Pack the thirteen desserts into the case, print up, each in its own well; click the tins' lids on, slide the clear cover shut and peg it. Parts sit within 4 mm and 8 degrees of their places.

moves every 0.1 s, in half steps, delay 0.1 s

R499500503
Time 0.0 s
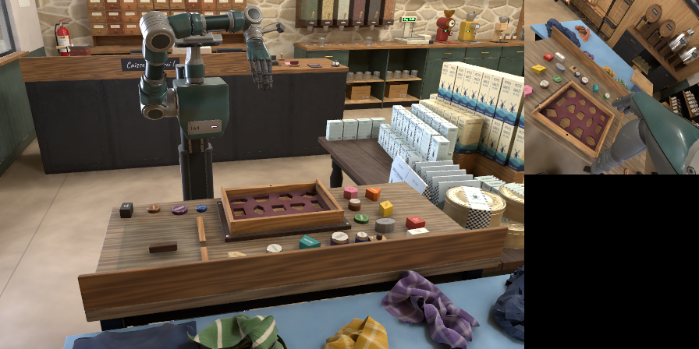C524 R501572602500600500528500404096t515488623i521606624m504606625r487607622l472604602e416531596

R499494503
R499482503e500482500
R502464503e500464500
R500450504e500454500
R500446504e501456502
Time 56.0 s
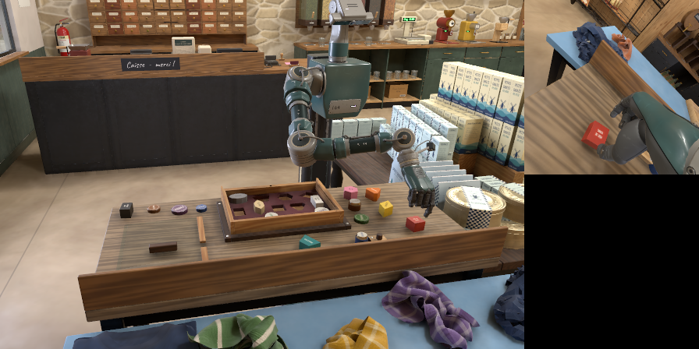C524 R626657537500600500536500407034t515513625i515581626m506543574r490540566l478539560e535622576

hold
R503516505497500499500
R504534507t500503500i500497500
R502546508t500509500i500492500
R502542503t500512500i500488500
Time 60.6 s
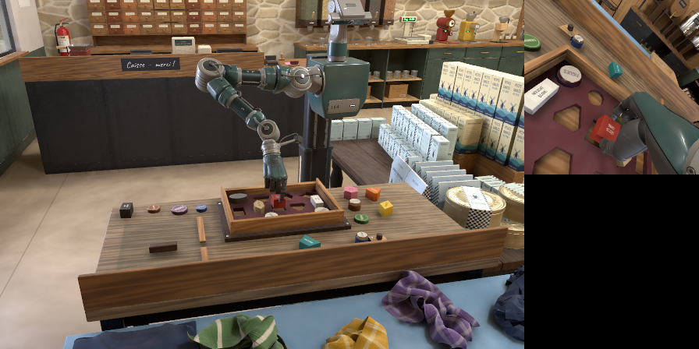C524 R516659562500600499521499402021t515522624i515572625m506545563r490542556l478542551e453571631

R503524505
R502526503
R502518503
hold
hold
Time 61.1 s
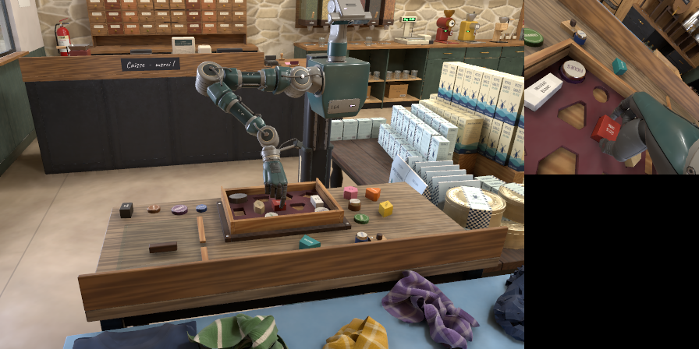C524 R517665562502600501521500402021t515522624i515572625m506545563r490542556l478542551e453574629

R501500502t501519495i503481495r500501500
R501502502t500506499i501493499r500501500
Rt500499500i500501500r500499500
Rt500499500r500499500
Rt500499500i499502500
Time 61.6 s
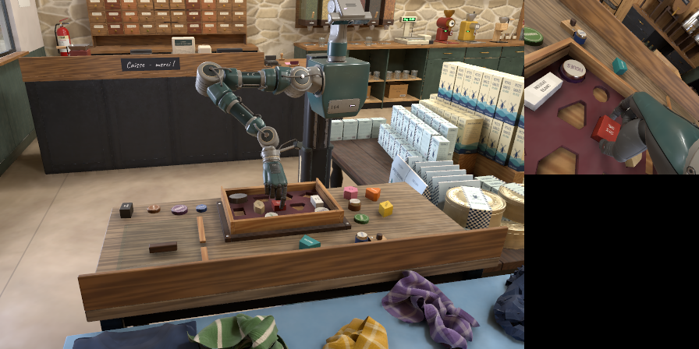C524 R517665562502600500521500402024t515520624i515573625m506545563r490542556l478542551e453574629

R501498502t501498500i500502500
R501484502t500495500i500505500m500500502r500500501l500499501
R501468502t500495500m500499506r500498503l500499503
R504446502t500497500i500502500r500499506l500499503e497472523
R504434502t500498500i500501500m500500506l501498506e495468531
R501438502t500493500i500507500m500500506r500500503l500499504
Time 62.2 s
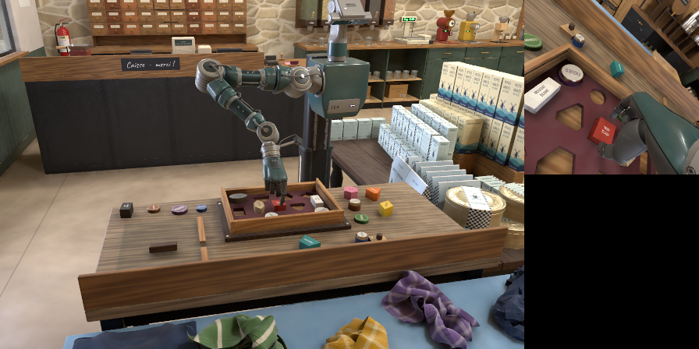C524 R517659562502600500521500402031t515515624i515579625m506544567r490540559l478541553e453571631

R501454502m500500505r500500502l500500503
R504478502t500494500r500500502l500500502
R503492501
Rm500500501r500500502
Rr500500502l501500501
